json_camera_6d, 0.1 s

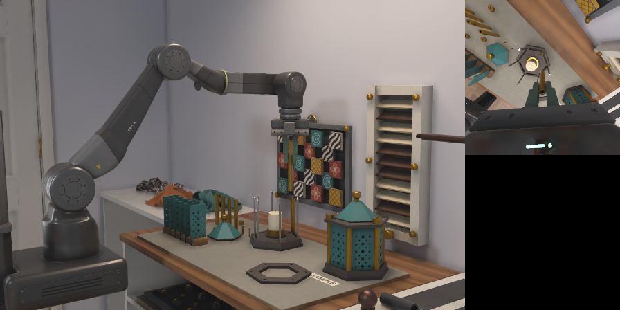R 175 12 1734, 1 99 12, 99 1 -16, 13. Base. Camera 1325, -1 -99 -12
{"arm": {"position": [0.175, 0.012, 1.734], "rotation": [0.155, -0.122, 0.980, 0.988, 0.009, -0.155], "gripper": 0.013}, "base": [0.000, 0.000, 0.000]}

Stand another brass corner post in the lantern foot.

{"arm": {"position": [0.192, 0.009, 1.718], "rotation": [0.155, -0.120, 0.980, 0.988, 0.005, -0.156], "gripper": 0.007}, "base": [0.000, 0.000, 0.000]}
